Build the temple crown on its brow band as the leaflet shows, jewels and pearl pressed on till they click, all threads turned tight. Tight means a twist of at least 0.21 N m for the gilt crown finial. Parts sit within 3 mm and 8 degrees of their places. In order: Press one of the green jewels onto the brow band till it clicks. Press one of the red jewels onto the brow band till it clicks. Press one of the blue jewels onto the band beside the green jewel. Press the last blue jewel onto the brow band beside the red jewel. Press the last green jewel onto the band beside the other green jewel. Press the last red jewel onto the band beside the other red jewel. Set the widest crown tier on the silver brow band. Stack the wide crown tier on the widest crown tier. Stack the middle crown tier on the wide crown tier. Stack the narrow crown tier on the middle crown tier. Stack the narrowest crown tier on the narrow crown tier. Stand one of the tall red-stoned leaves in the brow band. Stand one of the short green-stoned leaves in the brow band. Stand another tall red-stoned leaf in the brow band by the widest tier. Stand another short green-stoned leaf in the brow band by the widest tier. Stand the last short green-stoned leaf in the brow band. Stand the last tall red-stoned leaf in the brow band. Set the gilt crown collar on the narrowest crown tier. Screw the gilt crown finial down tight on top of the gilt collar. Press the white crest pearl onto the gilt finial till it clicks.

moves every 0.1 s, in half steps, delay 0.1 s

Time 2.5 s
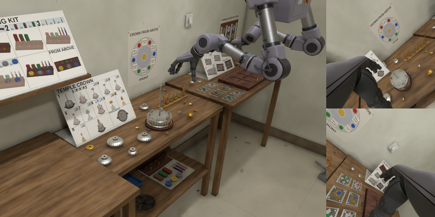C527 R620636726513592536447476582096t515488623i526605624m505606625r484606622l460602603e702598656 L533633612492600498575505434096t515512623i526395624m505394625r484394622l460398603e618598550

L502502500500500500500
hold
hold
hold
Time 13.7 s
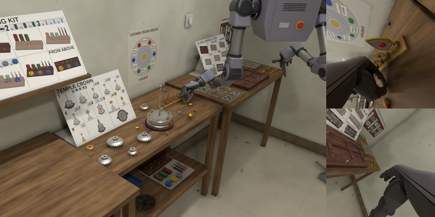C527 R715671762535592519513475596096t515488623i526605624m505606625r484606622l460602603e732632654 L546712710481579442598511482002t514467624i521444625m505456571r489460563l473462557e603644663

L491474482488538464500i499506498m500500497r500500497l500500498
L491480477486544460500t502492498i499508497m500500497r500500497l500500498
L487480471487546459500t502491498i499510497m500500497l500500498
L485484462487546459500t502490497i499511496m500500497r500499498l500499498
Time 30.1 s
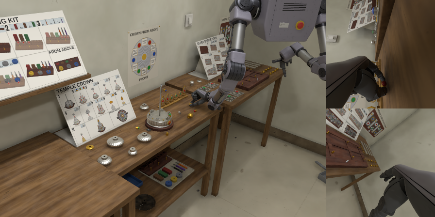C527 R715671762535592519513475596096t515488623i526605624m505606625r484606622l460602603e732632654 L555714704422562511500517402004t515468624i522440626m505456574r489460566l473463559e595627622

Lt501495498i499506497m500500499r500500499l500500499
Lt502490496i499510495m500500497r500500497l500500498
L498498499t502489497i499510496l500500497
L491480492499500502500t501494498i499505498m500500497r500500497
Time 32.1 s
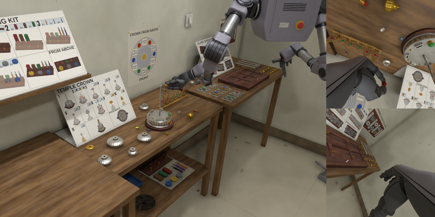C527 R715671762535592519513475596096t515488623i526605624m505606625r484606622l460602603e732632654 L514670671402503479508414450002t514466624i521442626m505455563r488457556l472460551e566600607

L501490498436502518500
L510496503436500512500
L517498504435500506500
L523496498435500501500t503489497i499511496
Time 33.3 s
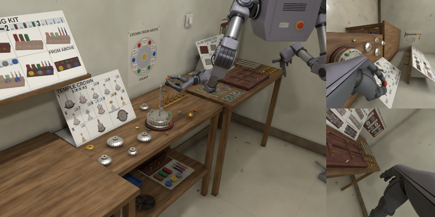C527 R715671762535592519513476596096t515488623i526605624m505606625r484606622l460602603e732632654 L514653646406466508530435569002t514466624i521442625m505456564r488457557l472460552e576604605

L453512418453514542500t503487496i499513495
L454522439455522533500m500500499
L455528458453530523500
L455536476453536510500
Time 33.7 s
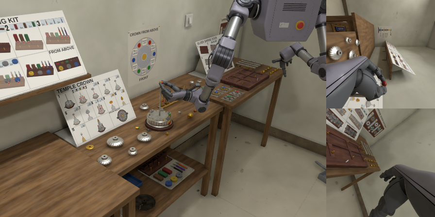C527 R715671762535592519513475596096t515488623i526605624m505606625r484606622l460602603e732632654 L504654631422447534553473580002t514466624i521442625m505455563r488457556l472460551e574606607

L454540493452538499500
L456540510453538488500
L456542519452540479500
L461542525453538475500
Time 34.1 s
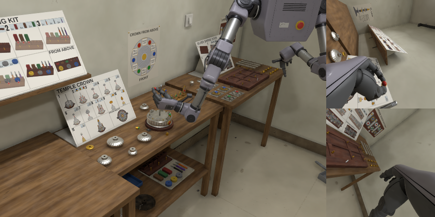C527 R715671762535592519513475596096t515488623i526605624m505606625r484606622l460602603e732632654 L496661629437459566572499569002t514466624i521442625m505455563r488457556l472460551e570611613

L465542531453538472500
L472542531453536472500
L476544529452536474500
L483544524451534475500
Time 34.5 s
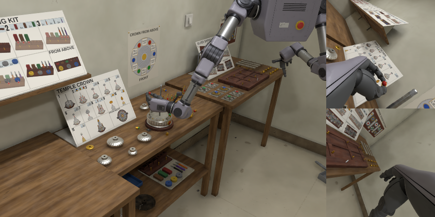C527 R715671762535592519513475596096t515488623i526605624m505606625r484606622l460602603e732632654 L489673637458499591591503542002t514466624i521442625m505455563r488457556l472460551e562606614

L488542521449534477500
L493544515447534477500
L498542509447534480500
L503540503446534484500
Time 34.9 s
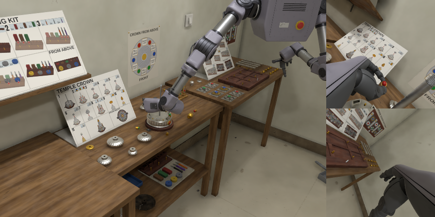C527 R715671762535592519513475596096t515488623i526605624m505606625r484606622l460602603e732632654 L487684642484538591598498518002t514466624i521442625m505455563r488457556l472460551e552599616

L503534497449532487500
L501520496468520492500
L500508497487508497500
Lt503490497i499511496
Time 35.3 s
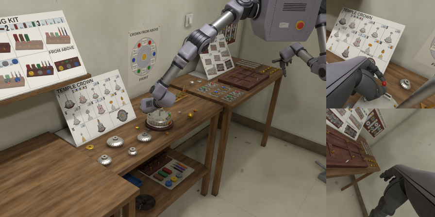C527 R715671762535592519513475596096t515488623i526605624m505606625r484606622l460602603e732632654 L488692641506566575600491499002t514466624i521442625m505455563r488457556l472460551e545592618

Lt503494498i499507498
L499498502i500506498m500500501r500500501l500500501
Lt502494499m500501502r500501502
L501508498488506498500l500500502
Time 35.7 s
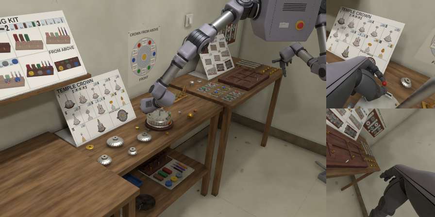C527 R715671762535592519513475596096t515488623i526605624m505606625r484606622l460602603e732632654 L488692641507567574600491499003t515466624i521442626m505455563r488457556l472460551e545591618

L502524491470518496500m500500502
L500524490467522496500t502493498r500500501
L499512494481514498500t502491497i499507497
Lt501493498i499506498m500500499r500499499l500500499
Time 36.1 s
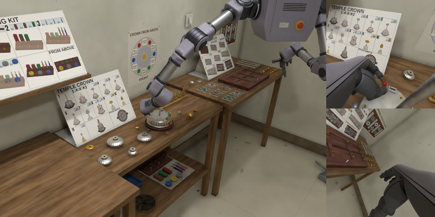C527 R715671762535592519513475596096t515488623i526605624m505606625r484606622l460602603e732632654 L489696639515577562599489491003t515467625i521442626m505456565r488458558l472460553e542589620

Lt501494498r500500499
Lm500501500r500501500l500501500
L500504500m500500501r500501501
L503510500
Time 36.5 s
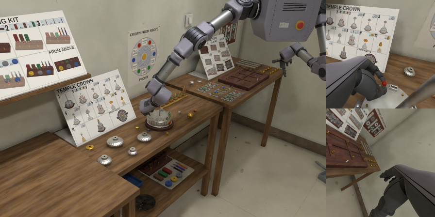C527 R715671762535592519513475596096t515488623i526605624m505606625r484606622l460602603e732632654 L489696639517579559599488489002t515466624i521442626m505456565r488458557l472460552e542589621

L503514500501500498500
L502514501
L500512500
L500510500
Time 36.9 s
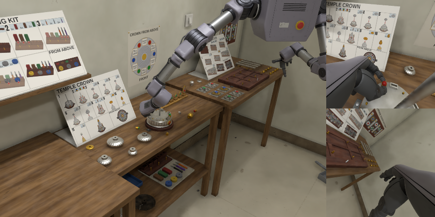C527 R715671762535592519513475596096t515488623i526605624m505606625r484606622l460602603e732632654 L490699639517578560598487489002t515466624i521442626m505456566r488459558l473461553e543592621

L500508500
L500508500
L501508498
hold
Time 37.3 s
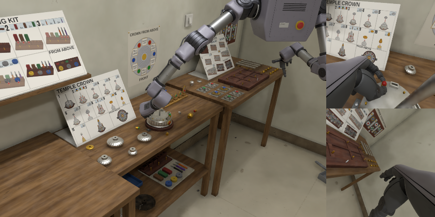C527 R715671762535592519513475596096t515488623i526605624m505606625r484606622l460602603e732632654 L489701639517578560598487489002t515466624i521442626m505456566r488459558l473461553e543595622

hold
Lt501492498i499508497r500499500
Lt501491498i499509497m500500499r500499499l500499499
Lt501496499i500505499
Lt501500500i500499500m500500501r500501500l500501500
Lt500501500m500500501l500501501
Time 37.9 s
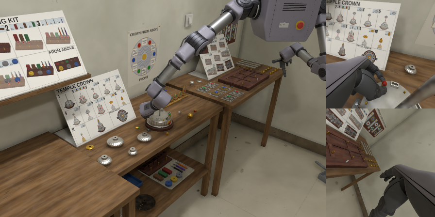C527 R715671762535592519513475596096t515488623i526605624m505606625r484606622l460602603e732632654 L489701639517578560599487489002t515466624i521442626m505456565r488458558l472460552e544595622

L502500501t500501500i500499500
Lt500501500
Lt500502500i500499500
Lt500504500i500497500
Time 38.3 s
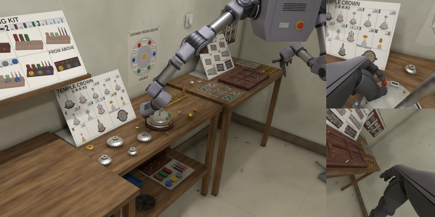C527 R715671762535592519513475596096t515488623i526605624m505606625r484606622l460602603e732632654 L490701639517578560599487489005t515468624i522439626m505456566r488459558l473461553e543595622

Lt500503500i500496500
Lt500501500m500500501r500500501
Lm500501504r500501504l500501503
Lt500501500m500501505r500501506l500501505
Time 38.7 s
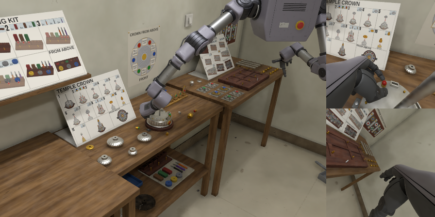C527 R715671762535592519513475596096t515488623i526605624m505606625r484606622l460602603e732632654 L490701639517578560599487489010t515471624i522436626m505456566r488459558l473461553e543595622

Lt500501500m500500505r500501506l500501505
L500494500m500500504
L500486500m500500503r500500502l500500502
L498478499
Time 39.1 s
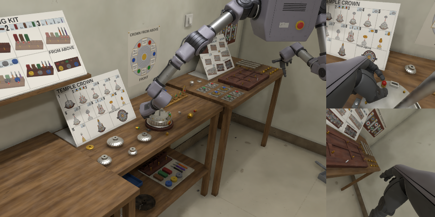C527 R715671762535592519513475596096t515488623i526605624m505606625r484606622l460602603e732632654 L490701639517578560599487489010t515471624i522435626m505456572r489460565l473462558e543594622

L499472502m500500501
L502476504
L502490504
L502498504
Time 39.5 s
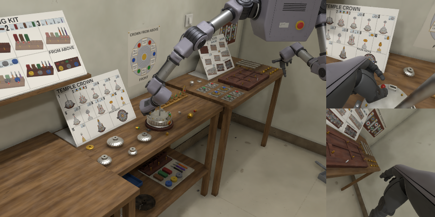C527 R715671762535592519513475596096t515488623i526605624m505606625r484606622l460602603e732632654 L490696639517579559599487489010t515471624i522435626m505456574r489460566l473462559e541588620

hold
hold
hold
hold
L498502499t500499500i500504499
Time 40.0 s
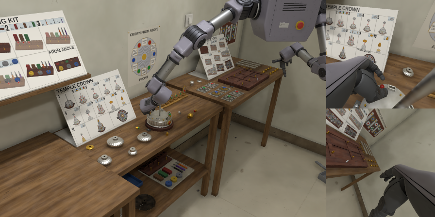C527 R715671762535592519513475596096t515488623i526605624m505606625r484606622l460602603e732632654 L490695640517578560599487489010t515471624i522435626m505456574r489460566l473462559e541587620

L500504497t500495500i500507499
L500504497
L501504498t500496500i500504500
L500504500t500496500i500504500
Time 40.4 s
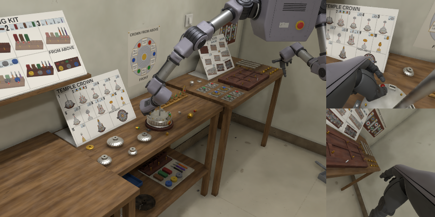C527 R715671762535592519513475596096t515488623i526605624m505606625r484606622l460602603e732632654 L490696639517578560598487489004t515468624i521441625m505456574r489460566l473462559e541588621

L500504500t500496500i500504500
L500506500t500496500i500504500
L500508500t500496500i500504500
L500510500t500496500i500504500
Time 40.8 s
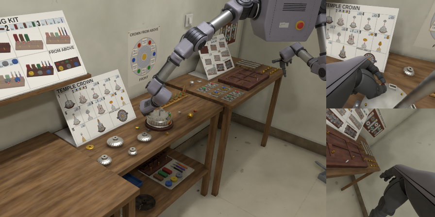C527 R715671762535592519513475596096t515488623i526605624m505606625r484606622l460602603e732632654 L490697639517578560598487489000t515463624i521446625m505456574r489460566l473462559e542589621

L500512500t500499500i500501500
L503514500t500492497i499506497m500500499l500500499
L504516501m500500498r500500498l500500498
L504514501i500505498m500500497
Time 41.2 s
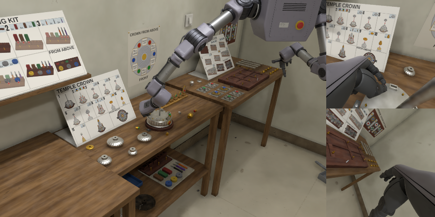C527 R715671762535592519513475596096t515488623i526605624m505606625r484606622l460602603e732632654 L489698639517578560599487489000t516463625i521448625m505456574r489460566l473462559e542592621

Lt499492497r500500498
hold
hold
L506488502502498501500t500496499i500502499
L505466507509494502500t500499500i500499500
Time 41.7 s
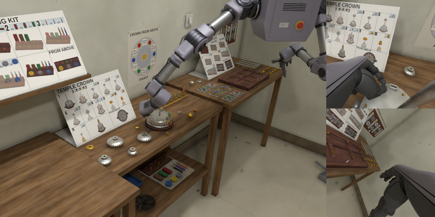C527 R715671762535592519513475596096t515488623i526605624m505606625r484606622l460602603e732632654 L489698639517578560598487488000t516464624i521449625m505456571r489460563l473462557e543592622

L499452517526486506500t501502501
L494450523545476511500t500506501i501493501m500500502r500500501l500500501
L495450522554470516500t499508500i501490501r500500502
L495450516556470520500t499511500i501488501m500500503l500500502
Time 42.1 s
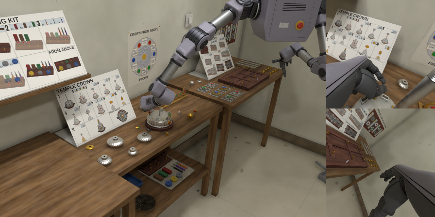C527 R715671762535592519513475596096t515488623i526605624m505606625r484606622l460602603e732632654 L488688643505563577600494499000t516465625i521445625m505457572r489460564l473462558e544588618

L493446505555470524500t499510500i501488500r500500502
L495446493551468526500
L500444482548464529500t500503500
L505446475547464531500
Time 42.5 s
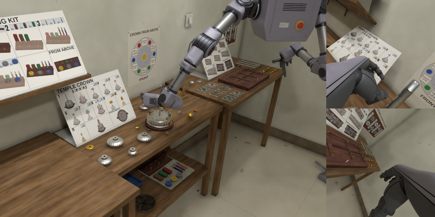C527 R715671762535592519513475596096t515488623i526605624m505606625r484606622l460602603e732632654 L486675644477530593597508522016t515476624i522432625m505457574r489460566l473462559e551595614

L515448466546462532500
L523452459543460533500
L534458455541458531500
L544460456540454530500
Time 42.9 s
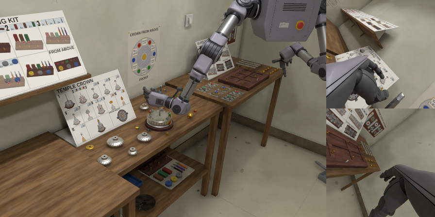C527 R715671762535592519513475596096t515488623i526605624m505606625r484606622l460602603e732632654 L488663637449493586584517551017t515476624i522431625m505457574r489460566l473462559e561602611

L558466464539452525500
L569468476542452519500
L578470509546458504500
L577470548549468491500
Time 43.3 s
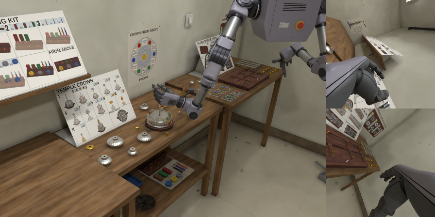C527 R715671762535592519513475596096t515488623i526605624m505606625r484606622l460602603e732632654 L500655629428464559560509580017t515476624i522431625m505457574r489460566l473462559e571606609

L567464583551480479500
L553458606550494474500
L537456616547504471500
L526460620544506471500
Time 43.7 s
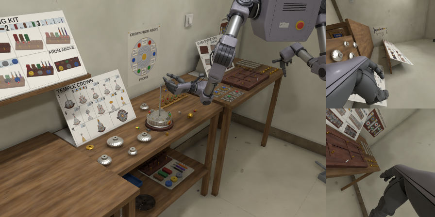C527 R715671762535592519513475596096t515488623i526605624m505606625r484606622l460602603e732632654 L512647646415461535548471583017t515476624i522431625m505457574r489460566l473462559e575602604

L508474623543502470500
L490492626542496467500
L467522613537486468500
L453548601532476467500
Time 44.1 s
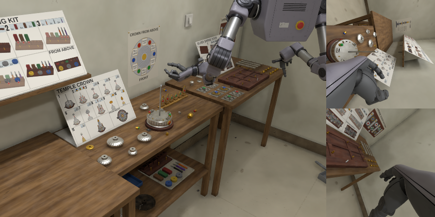C527 R715671762535592519513475596096t515488623i526605624m505606625r484606622l460602603e732632654 L512644671407472523536437569017t515476624i522431625m505457574r489460566l473462559e572607609

L444566591529468467500
L442570584528464466500
L444566578532462467500
L447554571538462469500
